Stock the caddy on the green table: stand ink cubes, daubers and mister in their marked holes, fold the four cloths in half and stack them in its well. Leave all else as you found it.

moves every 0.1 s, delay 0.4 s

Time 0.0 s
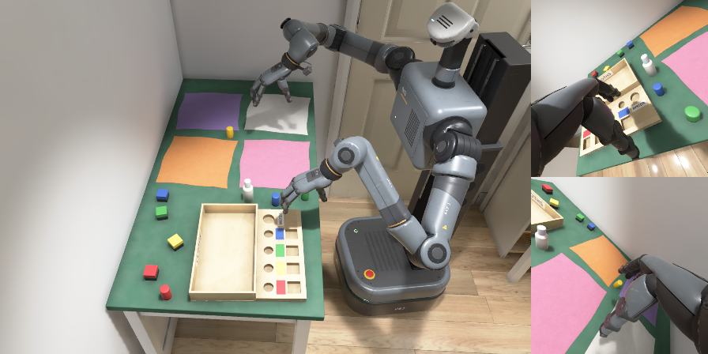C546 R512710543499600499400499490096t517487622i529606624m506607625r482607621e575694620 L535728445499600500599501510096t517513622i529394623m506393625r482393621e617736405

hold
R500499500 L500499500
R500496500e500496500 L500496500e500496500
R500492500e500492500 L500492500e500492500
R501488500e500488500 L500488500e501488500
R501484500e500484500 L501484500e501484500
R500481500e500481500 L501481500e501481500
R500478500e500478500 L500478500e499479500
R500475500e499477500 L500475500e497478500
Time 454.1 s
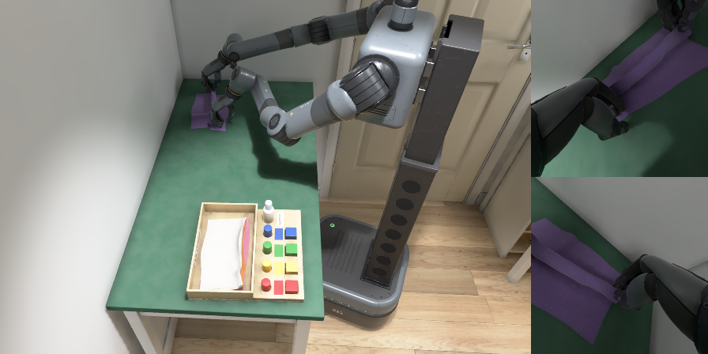C546 R451753624501600500400501499000t517546621i525558624m506557624r487553621e559679607 L467756575513599499599487497019t516471623i525435624m506435625r486435621e522699491

Lm500499500
Li500499500
hold
Li500499501m500499500
L500502500
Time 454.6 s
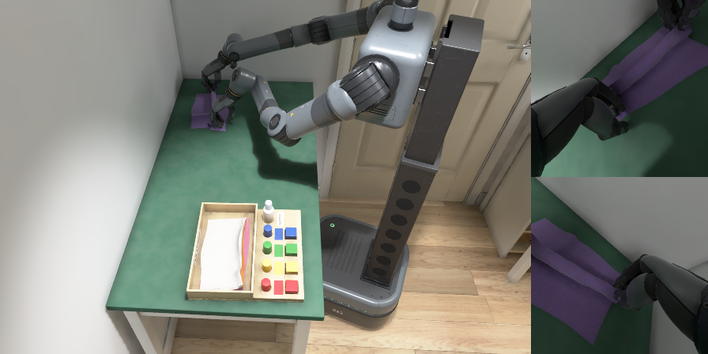C546 R452753624501600500400501499000t517546621i525558624m506557624r487553621e559679607 L467756575513599499599487497019t516471623i525436624m506436625r486435621e522699491

Li500499501
L502502500
L504502500i500498500
L506503501i500498500
L508502501
L510502502i500501500m500501500
L510502502
L511502502i500504499
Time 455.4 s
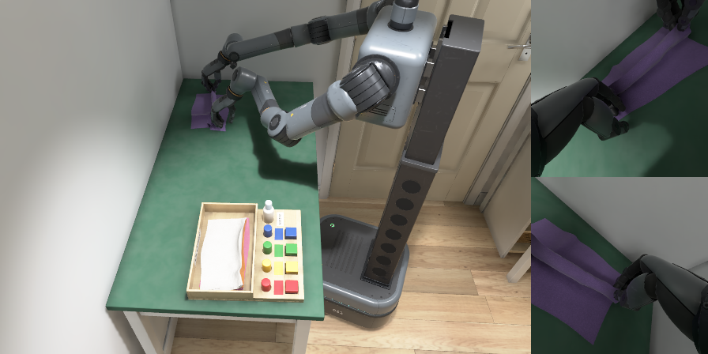C546 R452753624501600500400501499000t517546621i525558624m506557624r487553621e559679607 L468756575512599500599488497020t516471623i525434625m506434625r486435621e522699490

L512502501i500505499
L512501501
L511501501i500504499
L510501501
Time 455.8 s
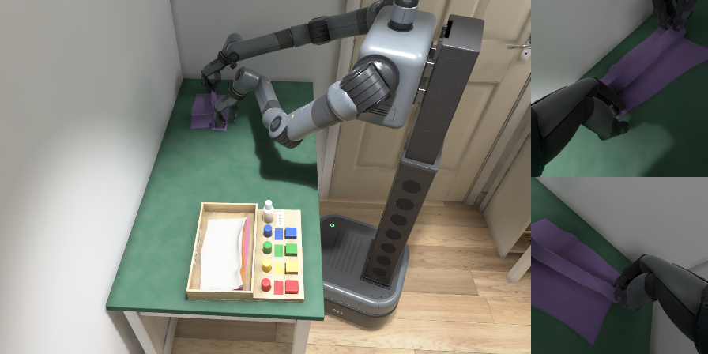C546 R451753624501600500400501499000t517546621i525558624m506557624r487553621e559679607 L470756575512599500599488498022t516471623i525431625m506435625r486435621e523701490

L508501501
L507500501
L507501500i500501500
L505501500
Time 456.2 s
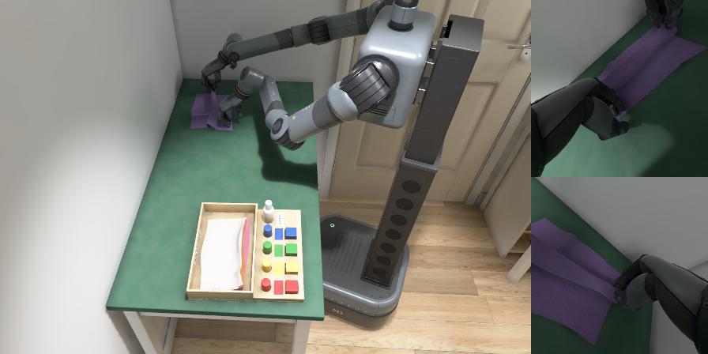C546 R452753624501600500400501499000t517546621i525558624m506557624r487553621e559679607 L475756576513599500599487497019t516471623i525435625m506435625r486435621e525702489

L503502500
Li500500501
hold
L501502500
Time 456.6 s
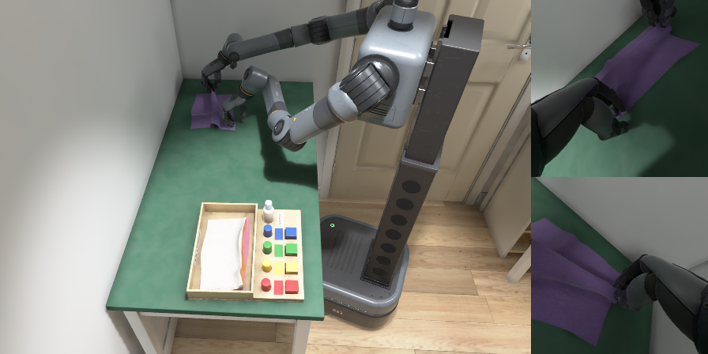C546 R452753624501600500400501499000t517546621i525558624m506557624r487553621e559679607 L478756576513599499599487497019t516471623i525436624m506435625r486435621e526703489

hold
hold
L501502500i500500499
L503502500
L505502501
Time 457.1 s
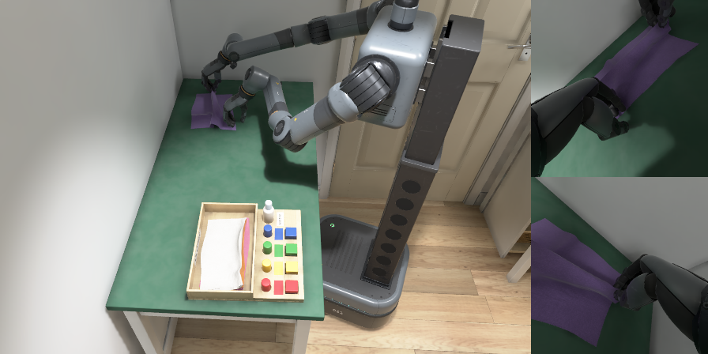C546 R452753624501600500400501499000t517546621i525558624m506557624r487553621e559679607 L479756576512599500599488497019t516471623i525436625m506435625r486435621e526703489

L507501501i500501500
L508501502
L508501502
L508501502
L508501502i500502499
L508501501i500503499
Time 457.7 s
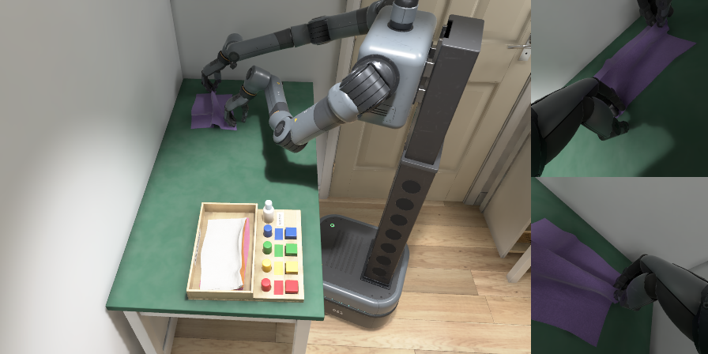C546 R451753624501600500400501499000t517546621i525558624m506557624r487553621e559679607 L480756577512599499599488497020t516471623i525434625m506435625r486435621e527704489

L506501501
L504501501i500502500
hold
hold
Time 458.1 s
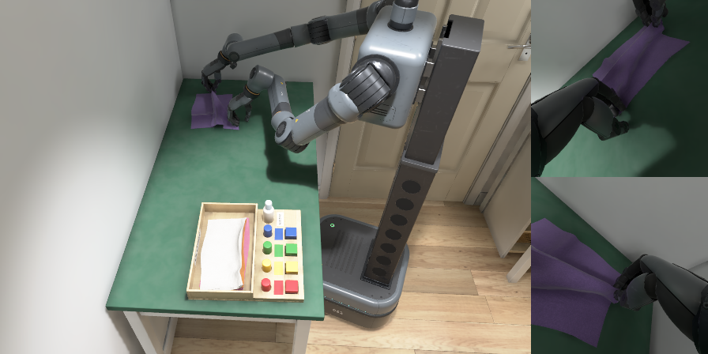C546 R451753624501600500400501499000t517546621i525558624m506557624r487553621e559679607 L484756577513599499599487497020t516471623i525434625m506435625r486435621e528705489

hold
hold
hold
L500497500
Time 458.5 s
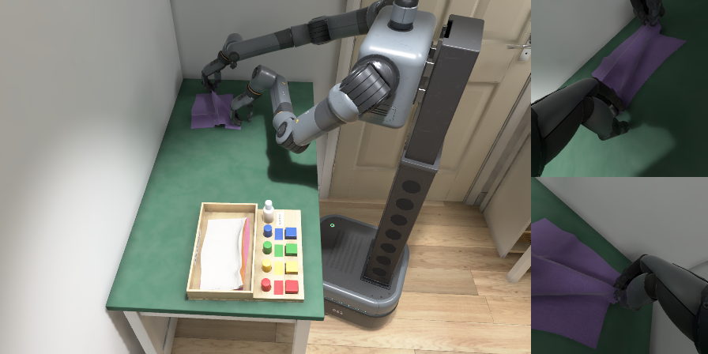C546 R452753624501600500400501499000t517546621i525558624m506557624r487553621e559679607 L485756578513599499599487497020t516471623i525435625m506435625r486435621e529705489

L500493500
L499487500
L497483500i500499500
L489485500
L481490499500500501500r500501500
L476495498t500499500m500501500
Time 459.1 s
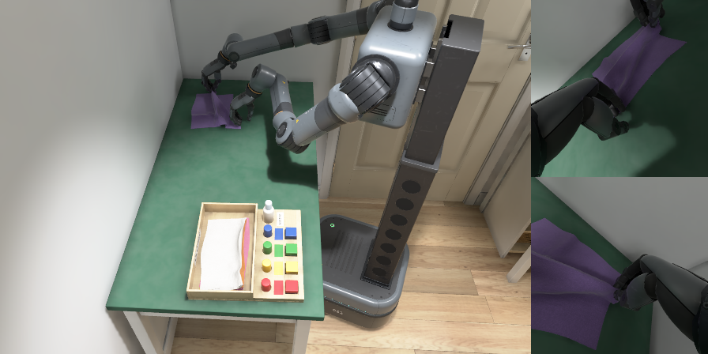C546 R452753624501600500400501499000t517546621i525558624m506557624r487553621e559679607 L485755578513599499599487497019t516471623i525436624m506435625r486435621e528705489

L473498499i500501500
L473500499500500501500t501496500r500501500
L474500499t500499500m500501500r500501500
L474500498500500502500t500497500i500501500
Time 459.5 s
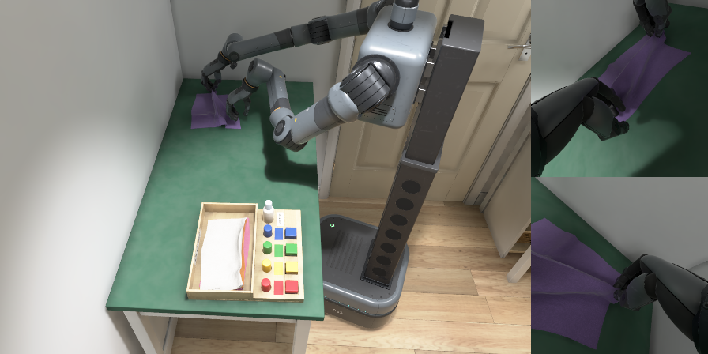C546 R452753624501600500400501499000t517546621i525558624m506557624r487553621e559679607 L481749578512599499599488497019t516471623i525436624m506435625r486435621e526703489

L473500498t501494498i500503499m500503499r500501500
L473500499501500502500t500499500i500499500m500501500
L474500499t500497499i500501500m500501500r500505500
L474502499t499503501i500500501r500501500
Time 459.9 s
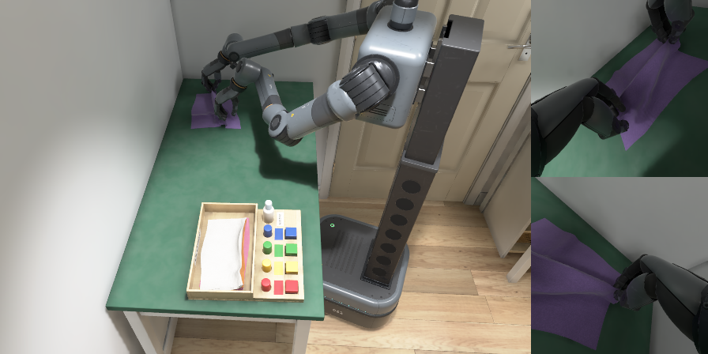C546 R451753624501600500400501499000t517546621i525558624m506557624r487553621e559679607 L471749577512599499599488497016t517469623i525436624m506436625r486436621e523699492

L477505499500500502500t500499500i500500501r500504500
L485510500t501495499i500503499m500502499r500503500
L493515500t500502501i500501500m500500501r500499500
L498515499t500503501m500500501r500497500
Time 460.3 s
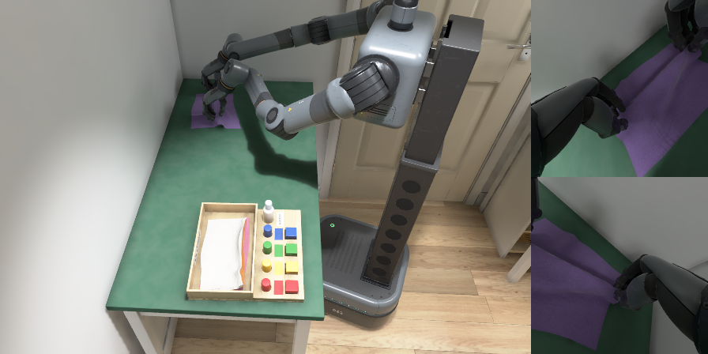C546 R451753624501600500400501499000t517546621i525558624m506557624r487553621e559679607 L458749577509600500600491497012t517466623i525437624m506438624r486438621e520695494

L499510500
L500505500
Lm500500499
hold
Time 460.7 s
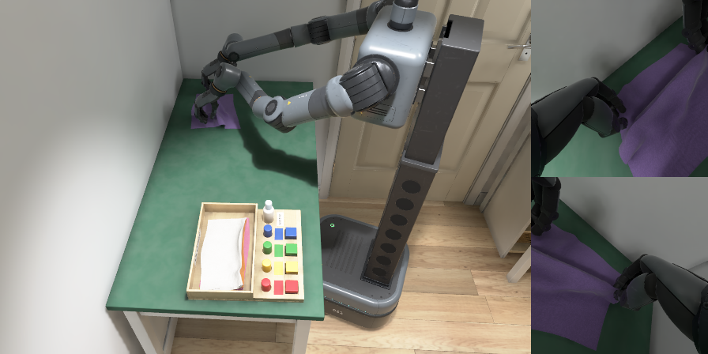C546 R451753624501600500400501499000t517546621i525558624m506557624r487553621e559679607 L451753577508600499600492497008t517464623i525439624m506439624r486441621e519692499

hold
hold
L500501500
L500502500
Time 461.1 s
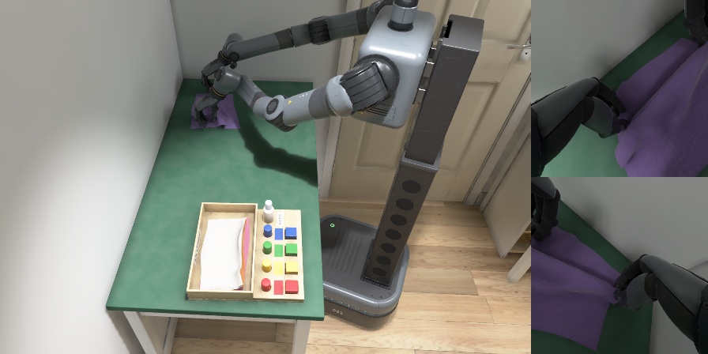C546 R451753624501600500400501499000t517546621i525558624m506557624r487553621e559679607 L450756577508600500600492497013t517468624i525438625m506439624r486438621e520692500

L501502500
L501502500
L501503500
hold
hold
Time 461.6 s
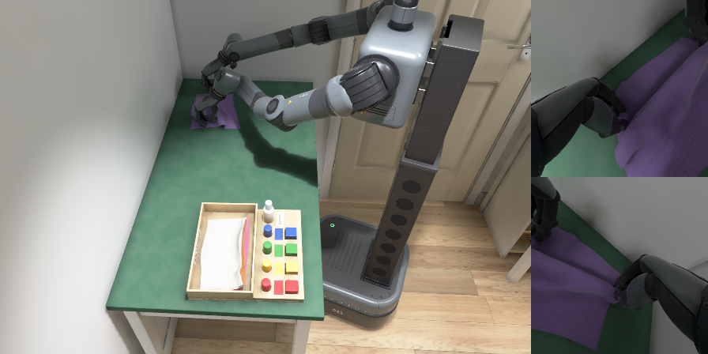C546 R452753624501600500400501499000t517546621i525558624m506557624r487553621e559679607 L450756576507600500600493497013t517468624i525438625m506439624r486438621e520692500

L500503500
L499502500
L497502500
L494502500
L492502500500500500500
L491502500i500496501m500499501
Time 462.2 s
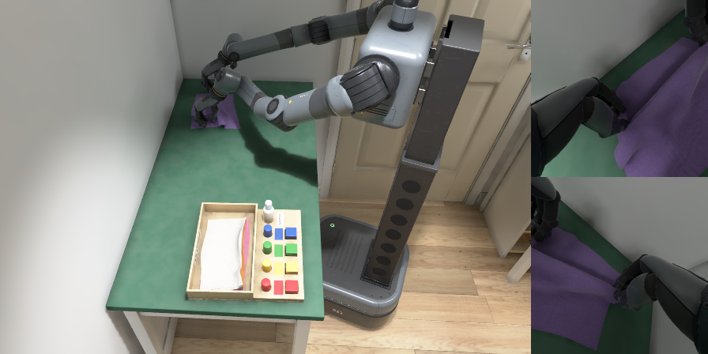C546 R452753624501600500400501499000t517546621i525558624m506557624r487553621e559679607 L450756576507600500600493497012t517468624i525439625m506439624r486438621e520692500

L491502500500500501500
L490502499i501494502
L490502499500500501500i501494502
L490503499i501493502m500497502
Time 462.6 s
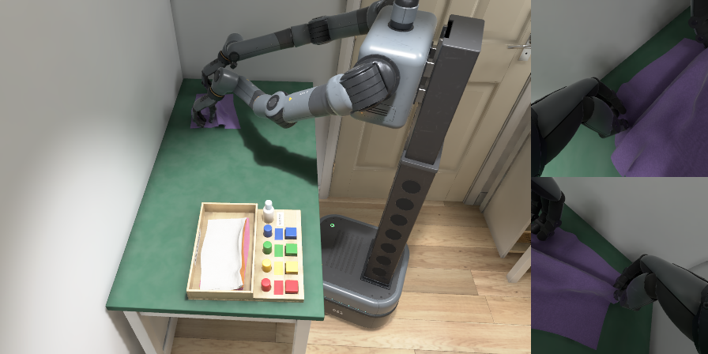C546 R452753624501600500400501499000t517546621i525558624m506557624r487553621e559679607 L448757577507600500600493497010t517468624i524442624m506440624r486438621e520690502

L490503500
L489503499500500501500i501492502m500496502
L489503499i501492502
L490503499i501491502m500495502
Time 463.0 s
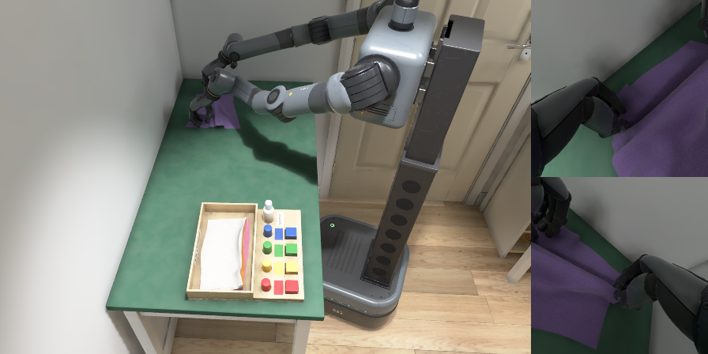C546 R452752624501600500400501500000t517546621i525558624m506557624r487553621e559679607 L444757577506600500600494496011t517468624i525441624m506440624r486438621e520688505

L491501499500499501500
R499501501 L492501500
Re498495496 L494502500i501493501m500495501e491486498
L496503499e488477496
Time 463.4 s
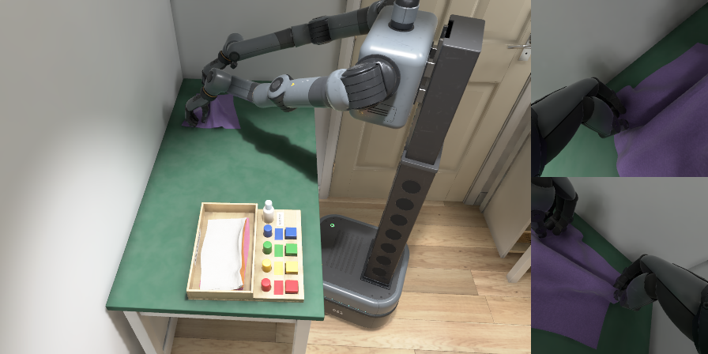C546 R452752624501600500400501499000t517546621i525558624m506557624r487553621e559679607 L440757577505600500600495496011t517468624i525440624m506440624r486438621e522682512

L496506493i500501500m500499500
L492510484i499506499m500503499
hold
hold
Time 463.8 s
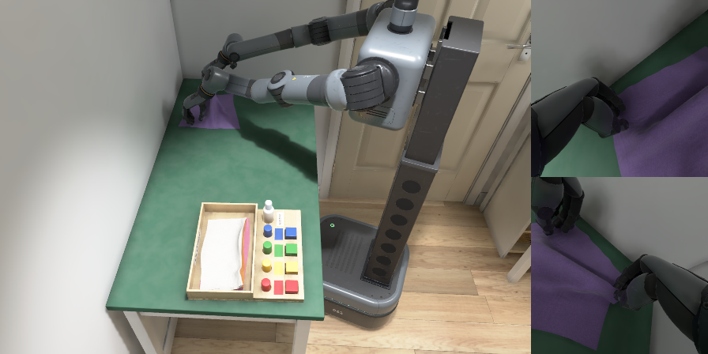C546 R451752624501600500400501499000t517546621i525558624m506557624r487553621e559680608 L438754580504600501600496495017t517468624i525433626m506436626r486438621e522680515

L499501497500500500500i500501500m500501500
Li500501500
hold
hold
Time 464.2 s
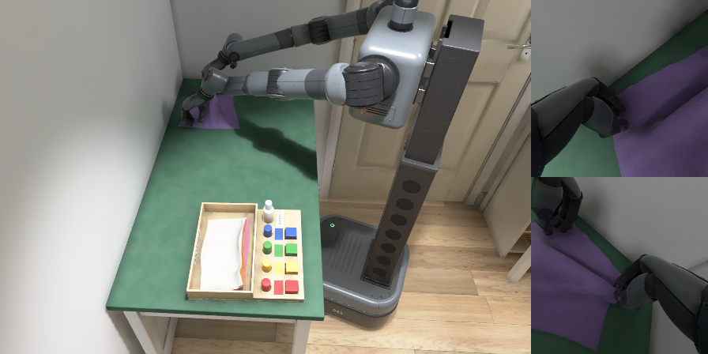C546 R451753624501600500400501499000t517546621i525558624m506557624r487553621e559679607 L437757577504600500600496497014t517468624i525438625m506438625r486438621e520676514

hold
Le499498499
hold
L500500500
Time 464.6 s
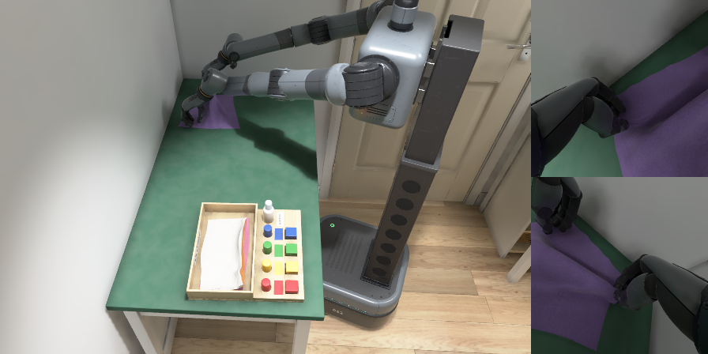C546 R452753624501600500400501499000t517546621i525558624m506557624r487553621e559679607 L437757577504600500600496496013t517468624i525438625m506439625r486438621e521677515

L500498500e481488488
L502495500t500501500i500499500m500499500r500499500e473481482
L503492499e477480484
L506491500t500503500i500497500m500497500r500497500e483482488
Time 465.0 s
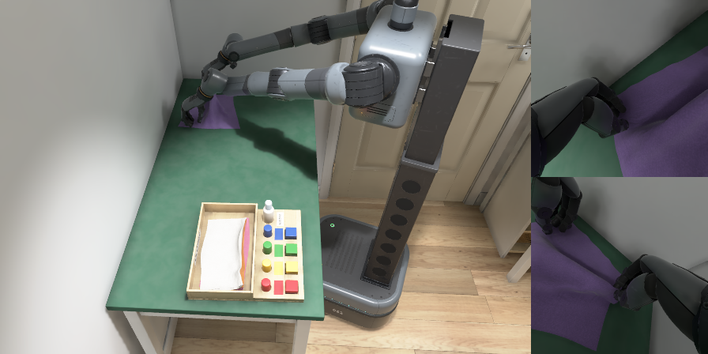C546 R451753624501600500400501499000t517546621i525558624m506557624r487553621e558679607 L437757577504600500600496496013t517468624i525438625m506439625r486438621e520676515

L510493501500500501500
L514496501t500504500i500496500m500496500r500496500
L514498500500500501500
L515499500500500502500t500504500i500496500m500496500r500496500
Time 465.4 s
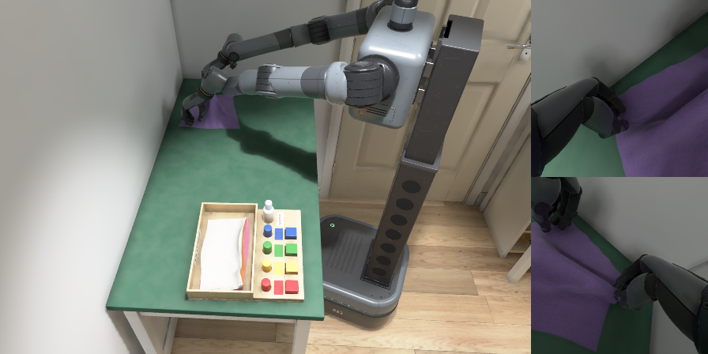C546 R451753624501600500400501499000t517546621i525558624m506557624r487553621e559679607 L438755577504600500600496496014t517468624i525438625m506438625r486438621e512670509

L515499501
L513500501500499501500t500503500i500497500m500497500r500497500
L511500501
L507501500500500501500i500499500
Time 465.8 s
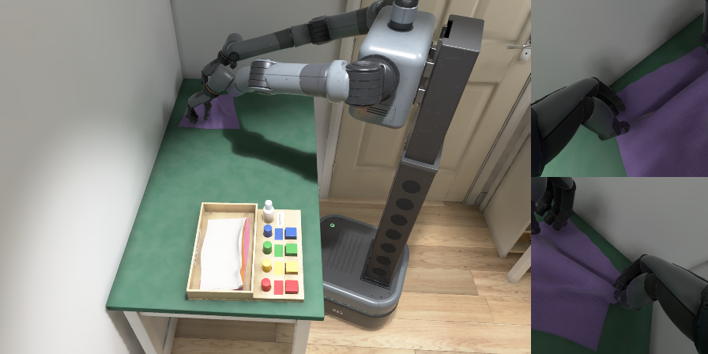C546 R451753624501600500400501499000t517546621i525558624m506557624r487553621e559679607 L443753577501600500600499496022t517473624i525434625m506434625r486433621e507664504

L503503500
L501504500
hold
hold
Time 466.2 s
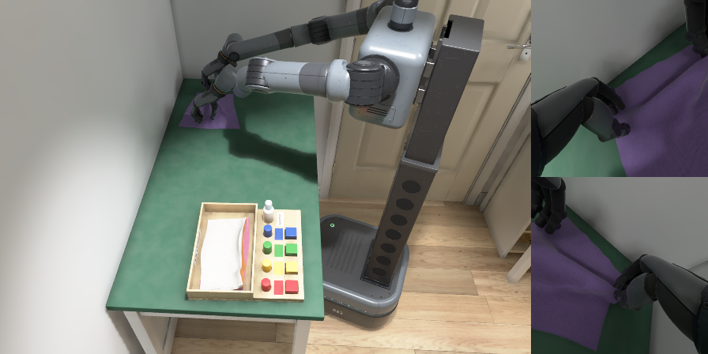C546 R452753624501600500400501499000t517546621i525558624m506557624r487553621e559679607 L449753578499600500600501497029t517476624i526430625m506430625r485430621e505661503

hold
L501500499
hold
L501501499
L502501499
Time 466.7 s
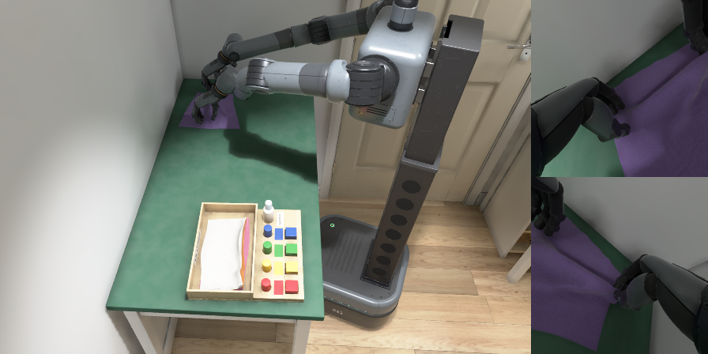C546 R451753624501600500400501499000t517546621i525558624m506557624r487553621e559679607 L449754578499600500600501497029t517476624i526430625m506430625r485430621e505662503

L502503499
L501503499
L501504499
L500503500
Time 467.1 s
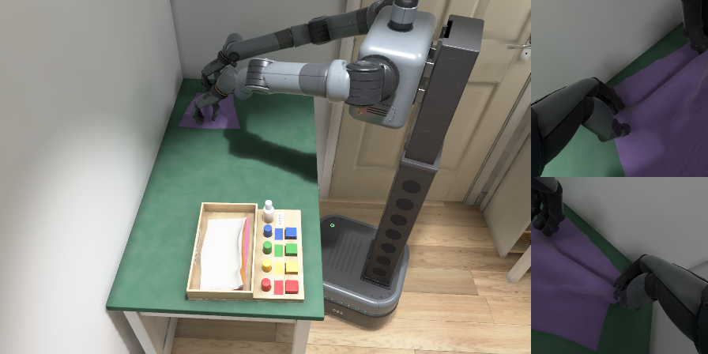C546 R451753624501600500400501499000t517546621i525558624m506557624r487553621e559679607 L449754578499600500600501497029t517476624i526430625m506430625r485430621e505661503

L500502500
L500501500
L500501500
hold
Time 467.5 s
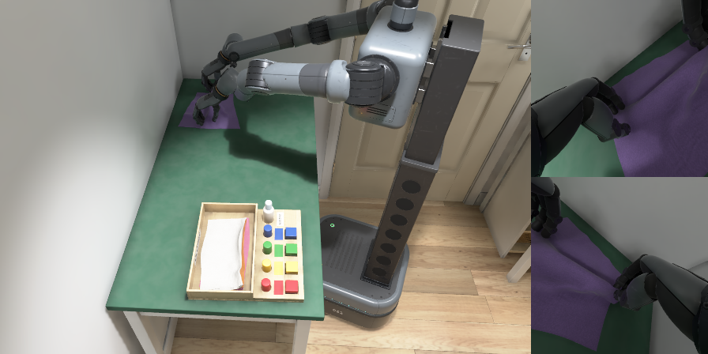C546 R451753624501600500400501499000t517546621i525558624m506557624r487553621e559679607 L450755577499600500600501497029t517476624i526430625m506430625r485430621e505662502

hold
hold
L501501500
L501502500
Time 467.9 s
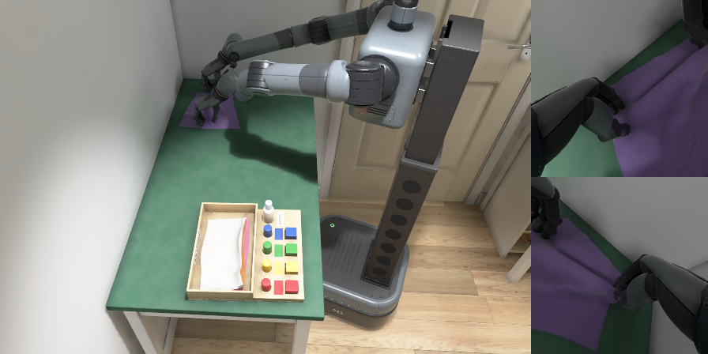C546 R451753624501600500400501499000t517546621i525558624m506557624r487553621e559679607 L450756577499600500600501497029t517476624i526430625m506430625r485430621e505663503

L500503500
L500504500
L500505500
hold
hold
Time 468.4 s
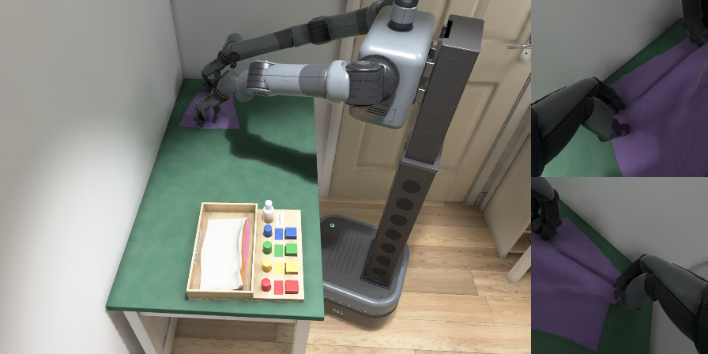C546 R451753624501600500400501499000t517546621i525558624m506557624r487553621e559679607 L450757577499600500600501497029t517476624i526431625m506430625r485430621e506663503

hold
hold
hold
Lt500496499i500501500m500501500r500505500
L501505499t501492499i500503500m500502500r501506500
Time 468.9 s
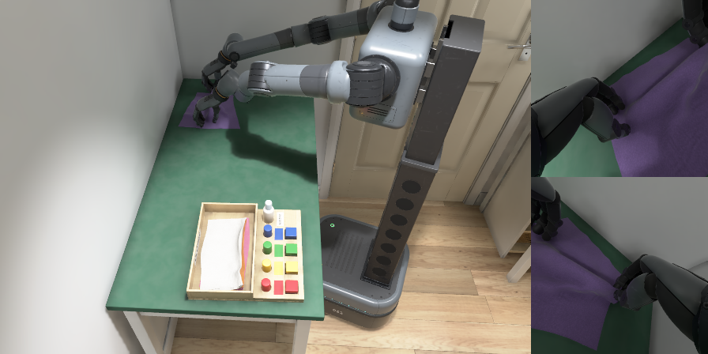C546 R452752624501600500400501499000t517546621i525558624m506557624r487553621e559679607 L450757577499600500600501497029t517476624i526431625m506431625r485430621e506664503

Lt501490498i500505499m500502499
Lt501490498m500502499r500503500
Lt500496499m500502500r500502500
Lt500501500i500502500m500501500
Lt500498500i500504500m500501500
L503505500t500496499i500505499m500502499r500501500
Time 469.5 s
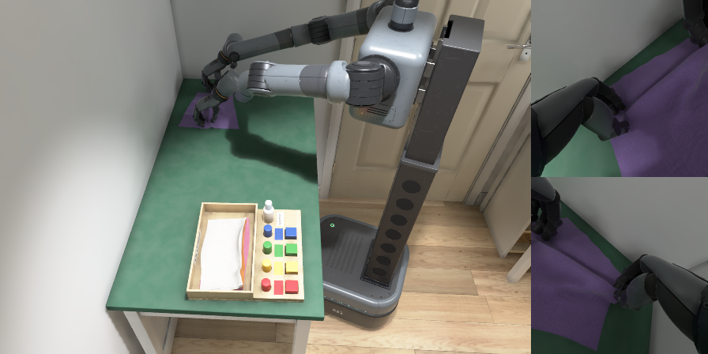C546 R452753624501600500400501499000t517546621i525558624m506557624r487553621e559679607 L450757577498600500600502497021t517469623i525432624m506432624r486436621e506664503

Lm500502500
Lt500498500r500502500
Lt500502501i500504500r500501500
L504505499t500503501i500503500r500501500
Lt500503501r500501500
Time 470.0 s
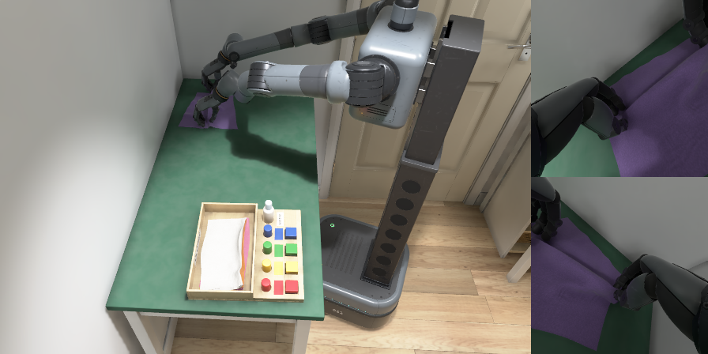C546 R452752624501600500400501499000t517546621i525558624m506557624r487553621e559679607 L449757577498600501600502497016t517466622i525433624m506434624r486437621e506664503

hold
Lt500502501
hold
hold
Lt500502500i500503499
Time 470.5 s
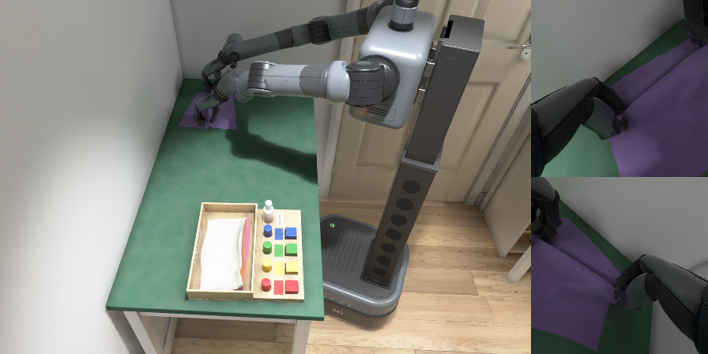C546 R452752624501600500400501499000t517546621i525558624m506557624r487553621e559679607 L450757577498600501600502497018t517468623i525433625m506435624r486440621e506664503

Li500503500r500498500
Lt499500500i500502499m500499500r500499500
Lt500495499i500505499m500501500
Lt501488497i499508498m500502499r500501500
Lt501483495i499512497m500504499
Lt502481493i499515496m500505498
Lt501487495
Lt501494498m500503500r500501500
L503504500t501497499i499507498m500502500r500502500
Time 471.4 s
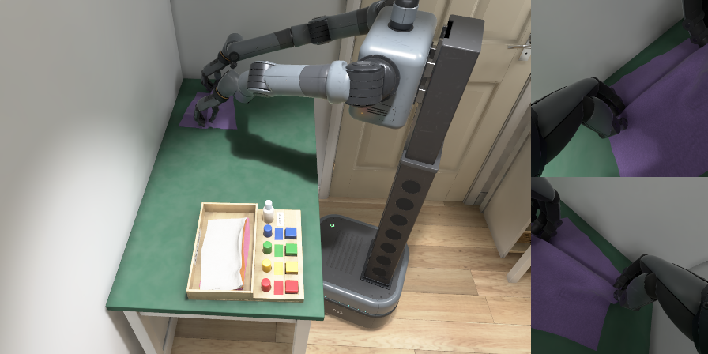C546 R452753624501600500400501499000t517546621i525558624m506557624r487553621e559679607 L450757577498600501600502497010t518461621i525433625m506436623r486439621e506664503

Lt500499500i499506499m500502500
Lt500502501i500505499m500501500r500502500
Lt500505502i500503500m500500501
Lt500506502i500502500
Lt499506502i500501500r500501500
Lt499511503i500500501m500499501r500496500
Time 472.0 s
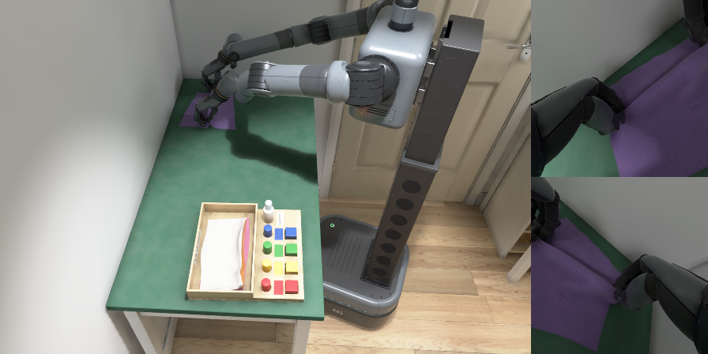C546 R452752624501600500400501499000t517546621i525558624m506557624r487553621e559679607 L450757577498600500600502497000t518454619i525438624m506439623r486441621e506664503

Lt499509502
Lt500502501r500501500
Lt500494499i500502499m500501500r500504500
L502505500t501491498i500504498m500502499
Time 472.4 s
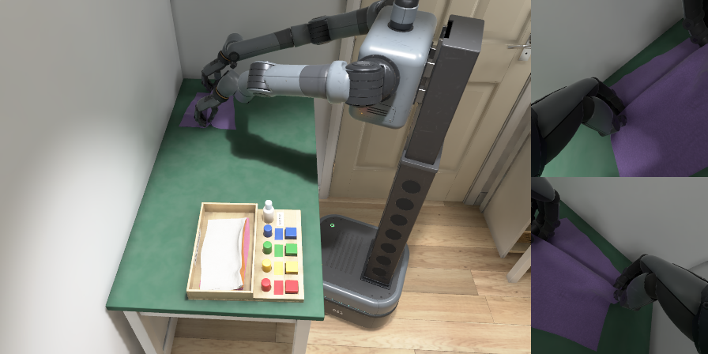C546 R452752624501600500400501499000t517546621i525558624m506557624r487553621e559679607 L450757577498600500600502497004t518459621i525438624m506439624r486442621e506664503

Lm500502499
L503504500t501491497i499507498m500503499
Lt501486494i499511497m500505498
Lt503478489i499516494m500508497
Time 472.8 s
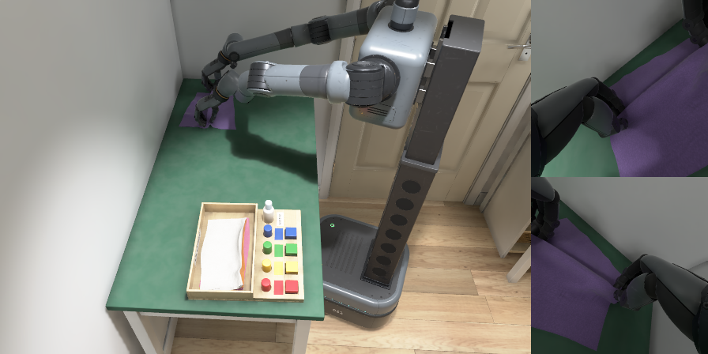C546 R452752624501600500400501499000t517546621i525558624m506557624r487553621e559679607 L450757577498600500600502497011t517466623i525438625m506438625r486440621e506664503

Lt503477488i499517494r500501500
Lt503477488i499517493m500507497
L502504500m500508497r500501500
Lt504477487i499518493r500501500
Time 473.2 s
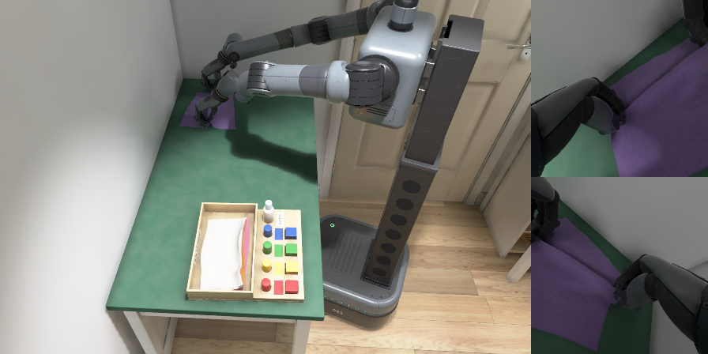C546 R451753624501600500400501499000t517546621i525558624m506557624r487553621e559679607 L450757577498600500600502497000t518456621i525440624m506441624r487443621e506664503

hold
Lr500501500
hold
Lt504476487
Lm500509496
R500499500 L503502500
R500497500 L502499500
R500496501 L501496500i498519492
